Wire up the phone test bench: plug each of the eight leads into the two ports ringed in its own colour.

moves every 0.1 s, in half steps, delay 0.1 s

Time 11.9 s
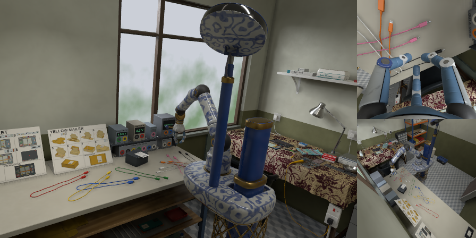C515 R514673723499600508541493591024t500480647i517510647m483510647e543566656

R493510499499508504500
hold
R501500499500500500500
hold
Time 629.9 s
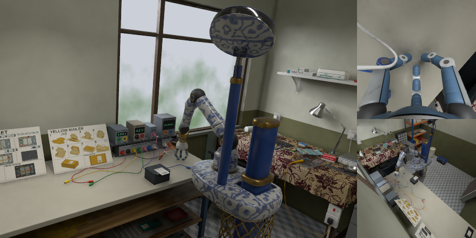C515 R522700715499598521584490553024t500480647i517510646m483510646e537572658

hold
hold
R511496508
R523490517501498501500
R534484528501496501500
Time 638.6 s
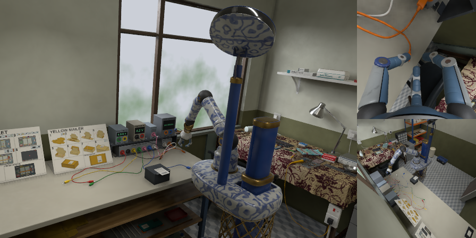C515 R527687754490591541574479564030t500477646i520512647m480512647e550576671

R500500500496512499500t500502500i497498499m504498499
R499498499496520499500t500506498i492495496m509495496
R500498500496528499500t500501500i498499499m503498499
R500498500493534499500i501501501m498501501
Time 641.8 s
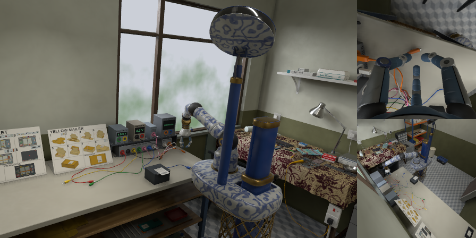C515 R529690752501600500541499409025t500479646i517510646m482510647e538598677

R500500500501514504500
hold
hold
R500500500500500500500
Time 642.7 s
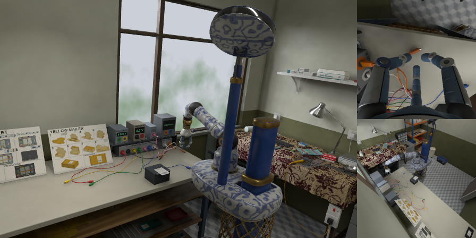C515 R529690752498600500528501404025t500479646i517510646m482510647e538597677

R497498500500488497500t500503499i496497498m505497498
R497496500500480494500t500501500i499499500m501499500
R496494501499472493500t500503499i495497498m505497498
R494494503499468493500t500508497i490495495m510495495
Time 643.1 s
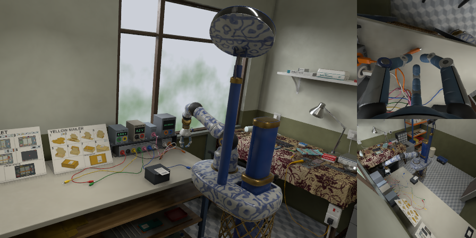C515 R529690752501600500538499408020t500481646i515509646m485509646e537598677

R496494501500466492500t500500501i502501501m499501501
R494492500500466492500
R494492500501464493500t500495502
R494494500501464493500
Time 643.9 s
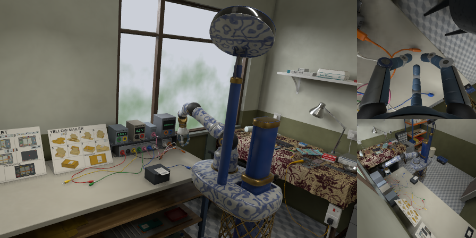C515 R527687753512599504577494436022t500481647i517509646m484509647e535598675

R494494500504464493500
R496494499504466493500
R496492501504466493500
R496492501506466494500
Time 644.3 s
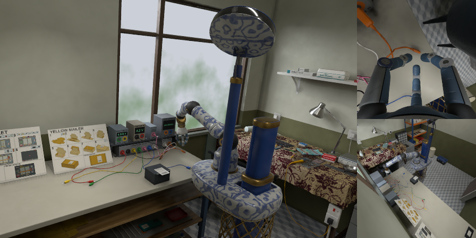C515 R526686753515598511591491459022t500481647i517509646m484509647e533595672

R496494501506464494500
R496492499506464494500
R496492499508466494500
R496494499507466496500
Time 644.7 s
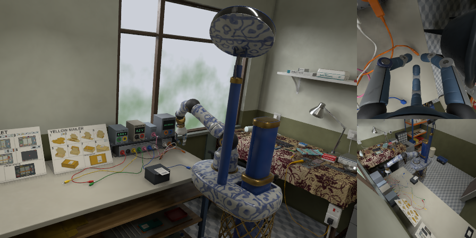C515 R525684753516597520598487486022t500481647i517509646m484509647e532591669

R497494500507464496500
R496492501508464497500
R494492500508464497500
R497492500508466497500
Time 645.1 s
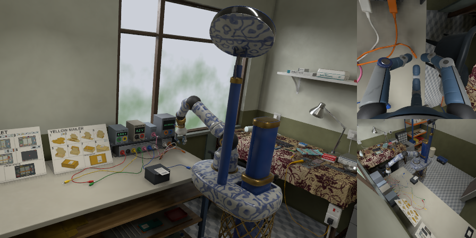C515 R524683753512595528598484509022t500481647i517509646m484509647e532585666

R497494500508466497500
R494496500511466497500
R492498503516468499500
R490502504518470499500
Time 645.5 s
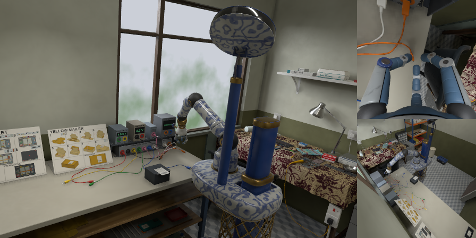C515 R522681754505592539592480535022t500481647i517509646m484509647e535580663

R490504504523472500500
R487506504524472501500
R487506504523472503500
R487506504523474503500
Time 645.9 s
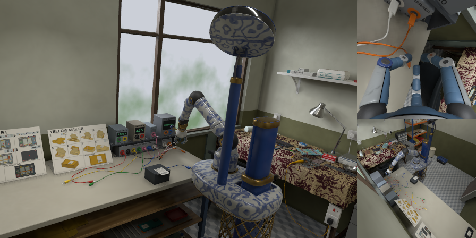C515 R519682755495584554582473550022t500481647i517509647m484509647e536576662

R487506504524474504500
R487506504524472507500
R489508506524472507500
R489506506523472508500
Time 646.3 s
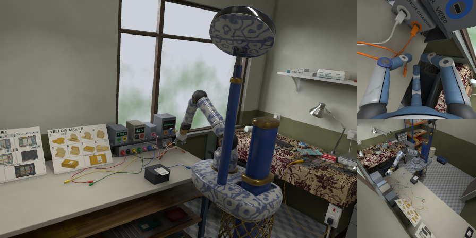C515 R516683757481573566572466560022t500481647i517509647m484509647e541575665

R487506504521472510500
R489506506521472513500
R487508507521472513500
R486510509521474513500e527532535
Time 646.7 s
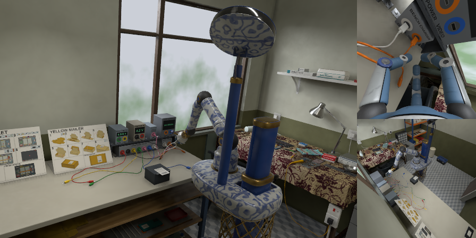C515 R513684758464561571563460566022t500481647i517509647m484509647e549577672

R484512510520476514500e520538534
R483518514516482513500
R483526520514488511500
R483526523511494508500
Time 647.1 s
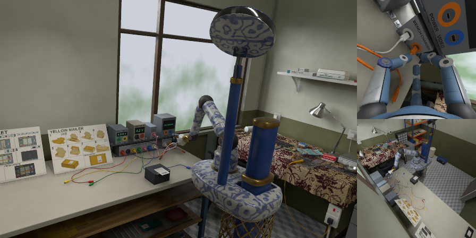C515 R508687761447546571555456570022t500481647i517509647m484509647e553585679

R486522520507498507500
R493512510
hold
hold
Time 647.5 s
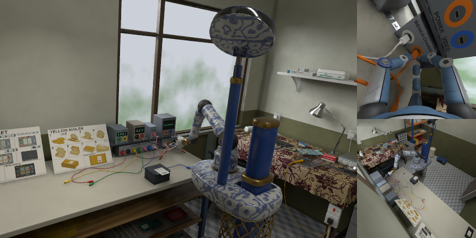C515 R506690764443540572556455569022t500481647i517509647m483509647e553593683

R497506503
R497514506501500499500
R496520507
R496518507
R494514506
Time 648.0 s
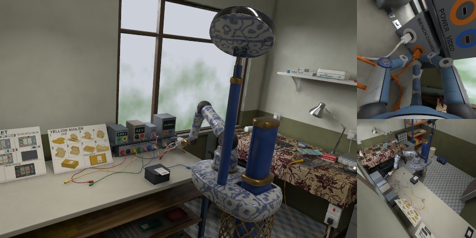C515 R506693765444540572556454569022t500481647i517509647m483509647e552596684

R493508507
hold
hold
Rt500503500i498499500m503499500
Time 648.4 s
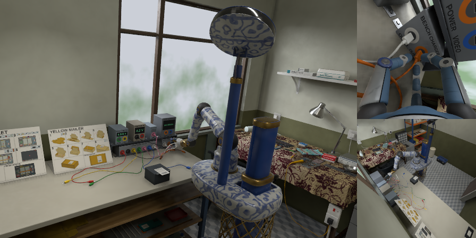C515 R504695766444540572556454569022t500481647i517509647m483509647e552599685

Rt500505500i496498500m505498500
Rt500505500i496498500
Rt500505500i496498500m505497500
Rt500505500i496497500m505497500
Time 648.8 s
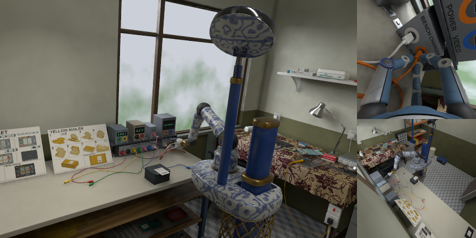C515 R504695766444540572556454569015t500485647i514508647m487508647e552598685

Rt500504500i496497500
Rt500502499i496498498m504498498
Rt500508496i490494494m511493493
hold
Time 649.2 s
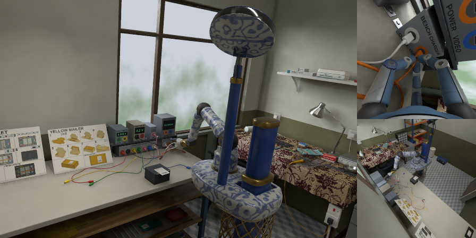C515 R504695766444540572556454569006t500489647i510505646m491506647e552598685

R500500503t500507497i494497497m509494495
Rt500508496i492496496m511493494
R497500503t500509496i491495495m512492493
R496500504t500510495i490494494m514492492
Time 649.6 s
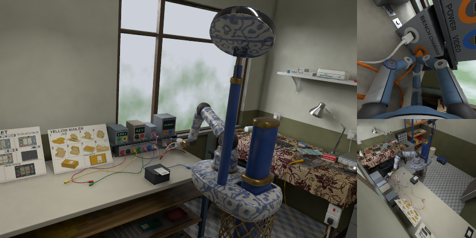C515 R504695766444540572556454569003t500490646i507504645m492505647e552599685

R493500507t500511495i489494494m515491491
R493500510t500512494i488494493m515491490
R490500510t500511495i489494494m514491491
R489502511i490495494m514492491
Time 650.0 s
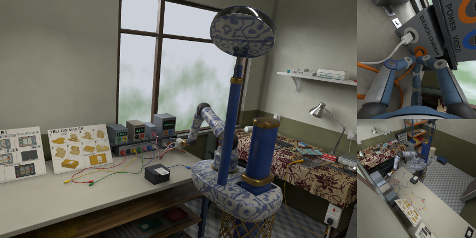C515 R504695767444540572556454569002t500490646i507503644m492505647e552599685

R489502514t500510495i491495495m513493492
R487502516t500509495i492496495
R487502516500500500500i492496496m512494493
Rt500510495m513493493
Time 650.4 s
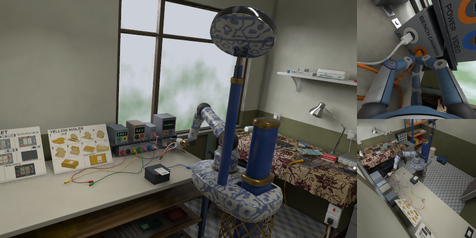C515 R504695767444541572556454569002t500490647i506502644m491504646e552599685

R487502516t500513493i488495493m517492490
Rt500515492i486493492m519491488
Rm519490488
Rt500516492i485493491m520490487
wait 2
R484502516t500515492i486493492m519490488
R484500516
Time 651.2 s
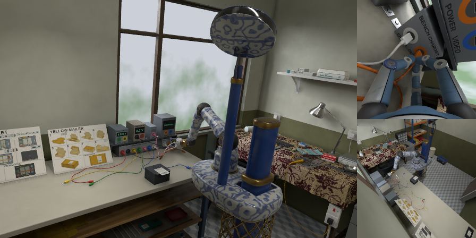C515 R504695767444541572556454569002t500489646i506502644m491504646e552599685

R484500518
R484500518
hold
Ri487494493m519491489
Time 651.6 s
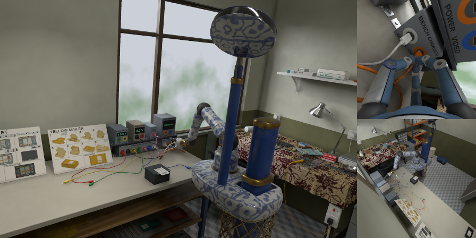C515 R504695767445541572556454569002t500489646i506502644m490503646e552599685

hold
Rt500514493i488494493m518492489
R483502520i488495493
Rm518492490
Ri489495493
hold
R484502518t500513493m517492490
R487502513t500507496i495498497m511496494
R492500508t500496499i506505501m499503498
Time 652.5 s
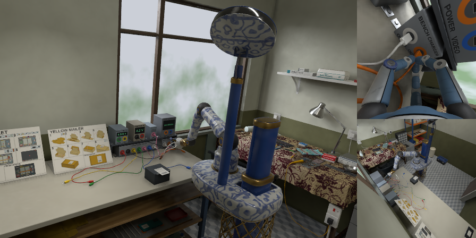C515 R504695767445541572556454569002t500489647i506502644m490503646e552599685

R494500503t500489500i513509503m491508500
R500500497t500488501i515510504m489509501
R510496487t500489501m489509502
R514490480t500500501i501501501m498501501
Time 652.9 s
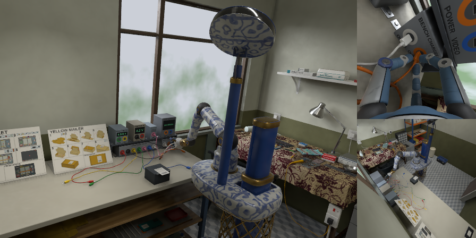C515 R503695767444541572556454569021t500480646i516509646m484509646e552598685

R506484475499500499500m503498500
R494480472497500497500t500505500
R484472462496500496500
R479468456496500496500
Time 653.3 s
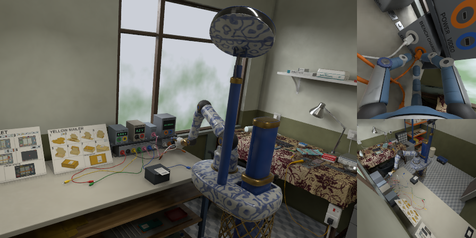C515 R505692762444542572555454570024t500480647i517510647m483510646e552593683

R473480468e476474476
R472500486501500501500e475502489
R475512503504500504500
R483516511504500504500
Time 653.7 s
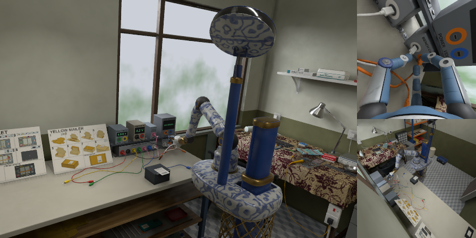C515 R500688755445544571555455570022t500481647i517510647m484510646e547588678

R492512508
R497504503501500501500
R500500500
hold
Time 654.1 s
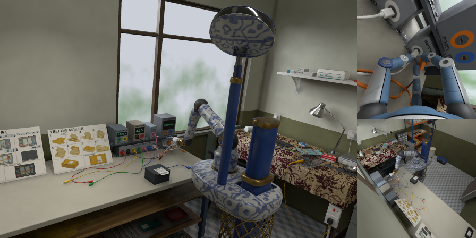C515 R497690757444541572556454569022t500481647i517510647m484510646e546592679

hold
R499508501
R497518503
R494518506
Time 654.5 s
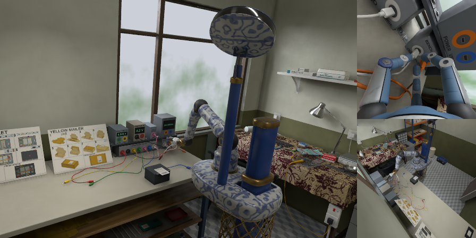C515 R497692757444541572556454569022t500481647i517510647m484510646e546592680

R496514507500498500500
R497506506
hold
hold
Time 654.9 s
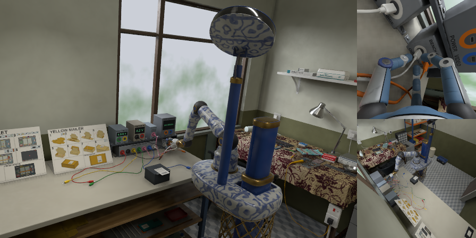C515 R496694758443541572555454570022t500481647i517510647m484510646e546596681

Rt500503500i497498500m501499501
Rt500505500i495497500m503498501
Rt500505500m504498500
Rt500505500i495497500m505497500
Rt500505500i495497500m505497500
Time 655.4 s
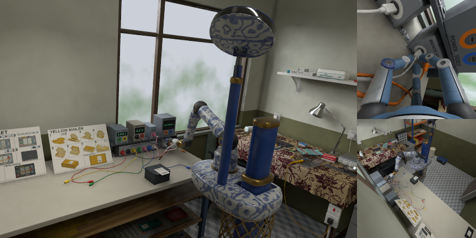C515 R496694758443541572555454570014t500486647i513507647m487508647e546596681

Rt500502500i498499500m503498500
Rt500506497i493496496m506496496
Rt500502499i499499499m502499499
Ri499499500
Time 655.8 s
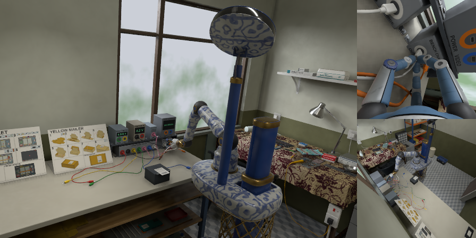C515 R496694758443541572555454570003t500490646i507504645m491505646e546596681

R500500500t500504498i496498498m505497497
R499500501t500509496i490495495m511493494
R497500503t500511494i488493492m513492492
R496498504t500506497i495497497m508495496
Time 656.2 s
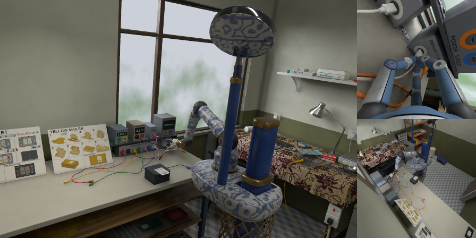C515 R496694758443541572555454570000t500491646i504503644m492505645e546596681

R494498508t500504498i498498498m505497497
R493498510
R492500511
R489500511
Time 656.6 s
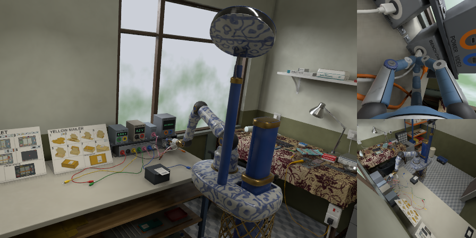C515 R496694759444541572555454570000t500491646i504503644m492505645e546596681

R489498514
R489496514
R489498514
R489498514t500506497i497499499m508496497
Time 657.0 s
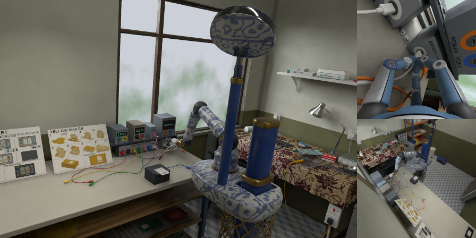C515 R495694759444541572555454570000t500490646i503501643m491504645e546596681

Rt500505498i499500501m507497498
hold
Ri499500500
hold
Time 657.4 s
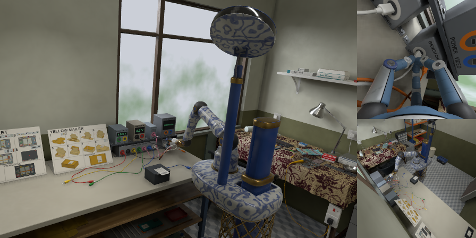C515 R495694760444541572555454570000t500489646i503501643m491504645e546596681

hold
R487500513
hold
R486502514
hold
R486500517
hold
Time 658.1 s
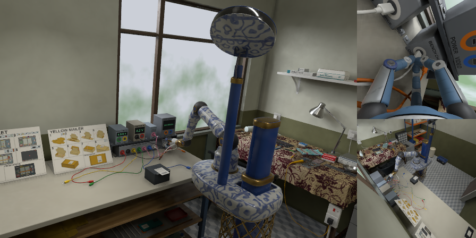C515 R495694760444542572555454570000t500489646i503501643m491504646e545597681

hold
R484500516
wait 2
R487500513t500505498i501501501m506498498
R492500508t500498499i507505502m499502500
R494500506t500491500i515509504m492506501
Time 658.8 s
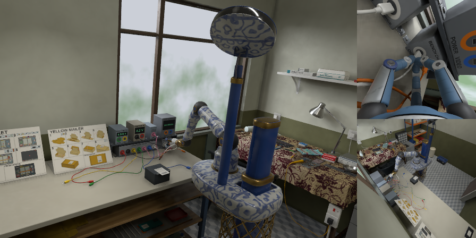C515 R495694760444542572555454570000t500489646i503501643m491504645e545596681

R499500499t500488500i517510504m490507501
R507496487t500489501m490507501
R516488482t500498501i503502501m495503501
R514476483499500499500t500500501i502501500m496502501
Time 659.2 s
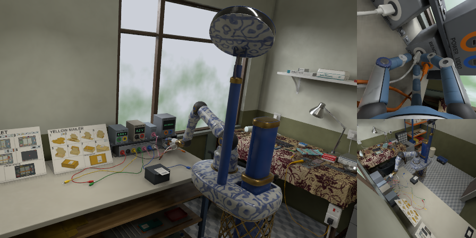C515 R495694759444541572555454570026t500478646i518510647m483510646e546596681

R511468489493502496500t500501500
R514462489489506492500m499500500
R520462489484510487500m501499500
R525470489480516486500
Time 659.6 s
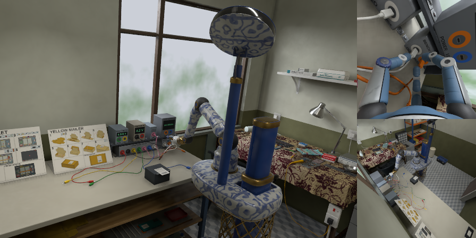C515 R498689756445544571555455570029t500478647i519511647m479512647e547587678

R530480490476522484500
R528484491475524486500
R528484491475524486500m501500500
R530484493475524486500
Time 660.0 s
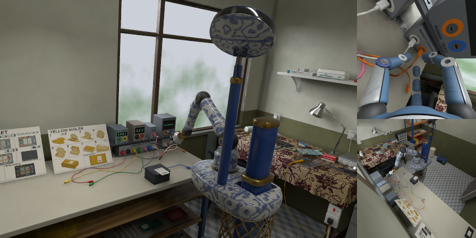C515 R504683754462562569561461569029t500478647i519511647m480511647e547577670

R527486493475526489500
R524490496477528492500
R520494497482530493500
R516498501486534494500
